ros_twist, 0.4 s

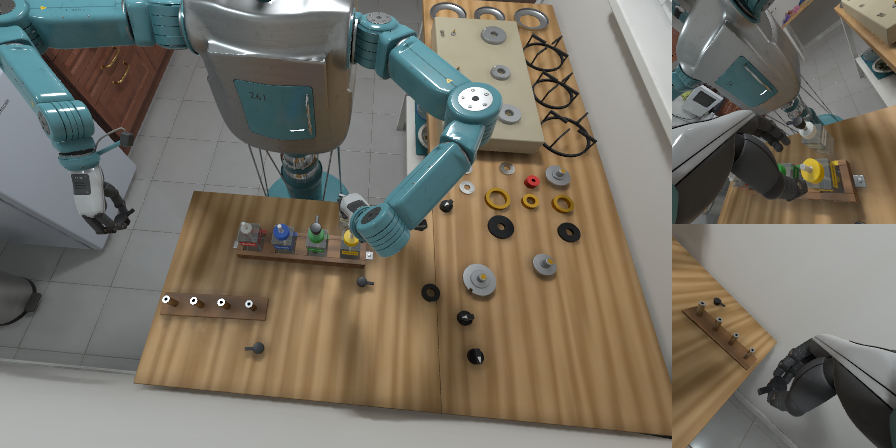R 500 -287 228, 0 0 -100, 99 11 0, 19, tips 15 29 124, 24 63 125, 6 64 125. L 441 240 206, 1 0 -100, 84 54 1, 54, tips 15 -12 125, 24 -82 126, 7 -81 125. Base. Camera 765 232 893, -42 -5 -90, -12 99 1

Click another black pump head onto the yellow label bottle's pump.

right_twist: {linear: {x: 0.000, y: 0.000, z: 0.000}, angular: {x: 0.00, y: 0.00, z: 0.00}}
right_gripper: {position: 0.004}
right_thumb: {thumb_x: 0.000, thumb_y: 0.000, thumb_z: 0.000}
right_index: {index_x: 0.000, index_y: 0.000, index_z: 0.000}
right_middle: {middle_x: 0.000, middle_y: 0.000, middle_z: 0.000}
left_twist: {linear: {x: 0.057, y: 0.063, z: -0.027}, angular: {x: -0.02, y: 0.01, z: 1.65}}
left_gripper: {position: 0.055}
left_thumb: {thumb_x: 0.000, thumb_y: 0.000, thumb_z: 0.000}
left_index: {index_x: 0.000, index_y: 0.000, index_z: 0.000}
left_middle: {middle_x: 0.000, middle_y: 0.000, middle_z: 0.000}
cmd_vel: {linear: {x: 0.000, y: 0.000}, angular: {z: 0.000}}
